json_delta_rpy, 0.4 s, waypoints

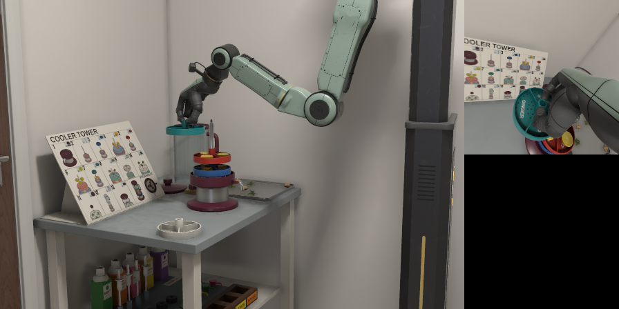R 637 -32 283, 17 20 -96, 78 -63 0, 8, tips 22 36 129, 24 73 130, 8 53 76, -14 51 67. Camera -238 1842 548, 35 -92 -17, -93 -36 -1

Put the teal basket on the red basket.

{"arm": {"position": {"x": -39.8, "y": -60.7, "z": 51.0}, "rotation": {"roll": 0.2, "pitch": 0.3, "yaw": 8.1}, "grip": 0.00, "thumb": {"thumb_x": 1.0, "thumb_y": 4.8, "thumb_z": -2.1}, "index": {"index_x": 0.8, "index_y": -4.7, "index_z": -2.0}, "middle": {"middle_x": 0.0, "middle_y": 0.0, "middle_z": -0.1}, "ring": {"ring_x": 0.0, "ring_y": -0.8, "ring_z": 0.5}}}
